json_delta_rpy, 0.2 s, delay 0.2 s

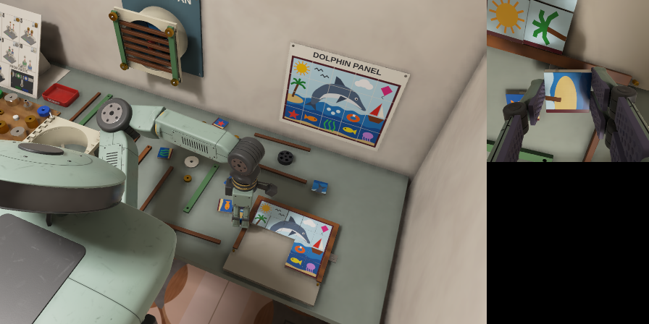R 514 -186 70, 0 1 -100, -96 -29 0, 44. Base. Camera -91 -403 1040, 61 23 -76, 39 -92 4

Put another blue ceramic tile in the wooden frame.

{"arm": {"position": {"x": -5.9, "y": -9.5, "z": -11.3}, "rotation": {"roll": 0.0, "pitch": 0.0, "yaw": -2.9}, "grip": 0.32}}
